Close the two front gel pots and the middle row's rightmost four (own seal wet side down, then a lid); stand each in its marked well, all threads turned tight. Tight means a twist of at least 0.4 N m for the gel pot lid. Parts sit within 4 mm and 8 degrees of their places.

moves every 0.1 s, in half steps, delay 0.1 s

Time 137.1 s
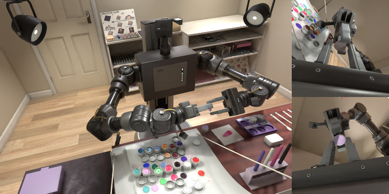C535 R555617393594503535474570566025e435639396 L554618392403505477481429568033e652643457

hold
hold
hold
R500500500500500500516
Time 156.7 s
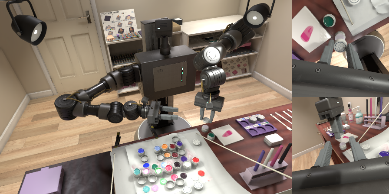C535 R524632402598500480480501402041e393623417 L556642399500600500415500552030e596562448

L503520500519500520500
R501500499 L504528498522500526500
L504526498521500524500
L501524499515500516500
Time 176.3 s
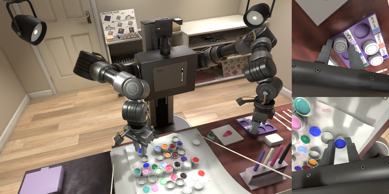C535 R481652368500600500419500559026e436569410 L607652389500600500552500585037e623571450

R500482500500500500497 L499462501
R499468501500500500497 L494448503499494507500
R499456501500500500497 L492444503498484514500
R501446501 L483452504496468531500
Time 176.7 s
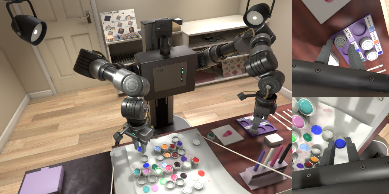C535 R481648368500600500419500559026e437568411 L606644390497600499550502587037e622568452

R506444503500500500497 L475464504497456545500
R526452510 L471472506500450554500
R550464519500500500497e536474511 L468474509506450556500
R576480529500500500497e548480506 L465474509510452558500
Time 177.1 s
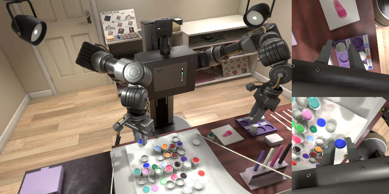C535 R484638369500600500419500559026e440563414 L601636391468595492519514597037e635572457

R595492538e558486501 L465472509513452560500
R604500543e568484505 L465474509517454561500
R607500543e573484506 L464474510521458563500
R607498543e572490504 L464474513524462563500
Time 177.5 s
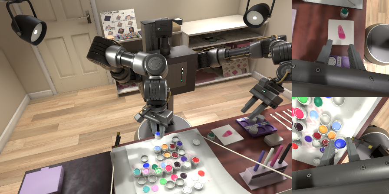C535 R503636377500600500420500559026e451559416 L594631392437576485482504598037e652586464

R605500542501500499497e575498501 L462472512529466564500
R607502543501500499497e580502505 L464472510533470565500
R605502542500500500497 L468474511533474565500e537606531
R605500542500500500497 L469474513536478565500
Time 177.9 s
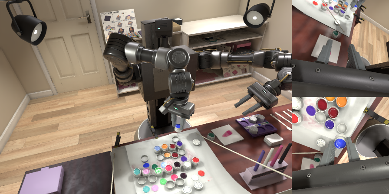C535 R525636386500600500420500559026e467558417 L587626394414547480464473589037e663606470

R605500542499500499497 L468472514537484566500
R605504542499500499497 L468472514539490568500
R601512540 L472474513537494563500
R581534533501500499500 L482482508525496541500
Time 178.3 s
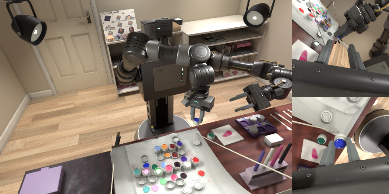C535 R546636394500600500420500559026e485559420 L580620397403511477476437574037e667627475

R553558521
R526566510
R510562504
R501548501
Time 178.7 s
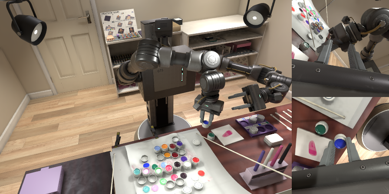C535 R556647398500600500420500559026e496566419 L579618398403501476483429569037e667636476

R499534501
R499516499
R500504500500500500510
R500500500500500500508
